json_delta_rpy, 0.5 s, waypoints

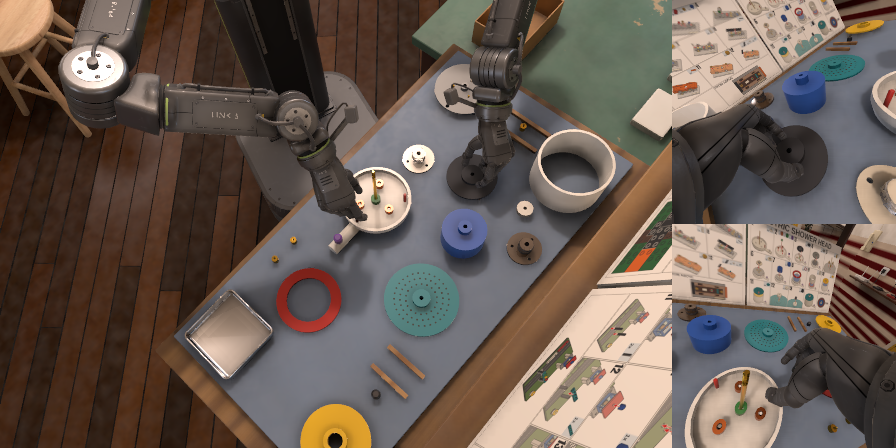R 590 -71 970, 11 35 -93, 95 -30 0, 24, tips 12 14 104, 12 65 105, 6 36 61, -8 34 53, -18 33 49. L 605 156 886, -1 -37 -93, -100 4 0, 24, tips 13 -13 105, 13 -64 105, 5 -37 62, -8 -34 55, -18 -33 50. Base. Camera 983 -206 1904, -37 8 -92, 45 89 -11

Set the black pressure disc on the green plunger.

{"right": {"position": {"x": 32.0, "y": -47.7, "z": 67.6}, "thumb": {"thumb_x": -0.2, "thumb_y": -0.6, "thumb_z": 0.0}, "index": {"index_x": 0.0, "index_y": 0.1, "index_z": 0.0}, "middle": {"middle_x": 0.0, "middle_y": 0.0, "middle_z": 1.3}, "ring": {"ring_x": 0.0, "ring_y": 0.1, "ring_z": 1.4}, "little": {"little_x": 0.0, "little_y": 0.2, "little_z": 0.2}}, "left": {"position": {"x": -5.7, "y": -23.7, "z": 43.4}, "rotation": {"roll": 0.0, "pitch": 0.0, "yaw": -1.5}, "grip": 0.07, "thumb": {"thumb_x": 0.1, "thumb_y": -8.5, "thumb_z": -0.9}, "index": {"index_x": 0.9, "index_y": 6.3, "index_z": -0.9}, "middle": {"middle_x": 0.0, "middle_y": 0.0, "middle_z": -0.7}, "ring": {"ring_x": 0.0, "ring_y": 0.0, "ring_z": -1.0}, "little": {"little_x": 0.0, "little_y": 0.0, "little_z": -1.0}}, "base": {"forward": 0.1, "left": -0.1, "turn_left": 0.0}}
